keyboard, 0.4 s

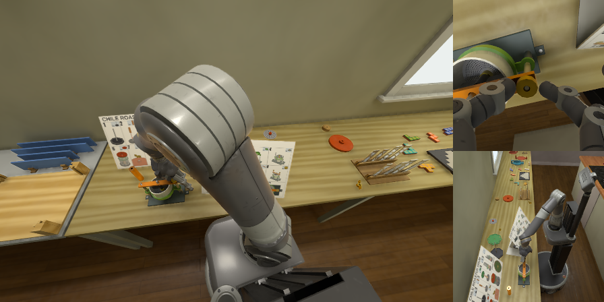R -253 650 347, 0 100 0, 98 0 -18, 28, tips 0 -28 176, 30 95 176, 0 23 178, -30 95 176. Base. Head -16 52. Camera 826, 0 78 62, 100 0 0

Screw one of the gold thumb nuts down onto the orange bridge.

> q40 z8 thumb 0 -1 0 index 0 28 -17 middle 0 2 0 ring 0 27 -16
